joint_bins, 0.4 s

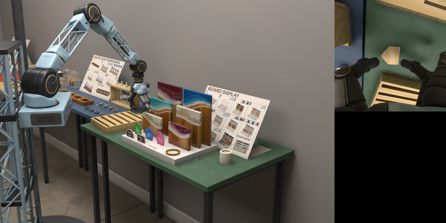R joints -61 50 -18 93 21 41 78, 550 536 39, 1 -1 -100, 70 -71 1, 53, tips 0 -40 162, 30 125 157, 0 37 164, -30 125 157. Torso joints 528. Base. Camera 459 -2060 812, 10 95 -29, 99 -10 0

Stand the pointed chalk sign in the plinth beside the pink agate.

127 130 128 129 128 124 129 89 128 128 128 128 128 128 128 128 128 128 128 128 128 128 128 128
